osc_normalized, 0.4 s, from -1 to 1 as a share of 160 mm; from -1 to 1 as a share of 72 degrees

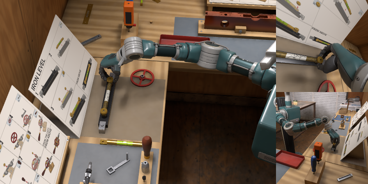R 745 -28 61, 0 0 -100, 100 0 0, 25, tips 16 27 124, 24 68 125, 6 66 125, -10 40 65, -21 39 58. Base. Camera 28 1102 1426, 31 -60 -74, -89 -45 -1

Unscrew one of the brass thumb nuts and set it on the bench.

[0.004, 0.003, 0.001, 0.004, -0.006, -0.274, 0.58, -0.001, -0.004, -0.003, -0.001, 0.009, 0.005, -0.001, -0.031, -0.001, 0.000, 0.000, 0.000, 0.000, 0.000, 0.000, 0.000, 0.000, 0.000]
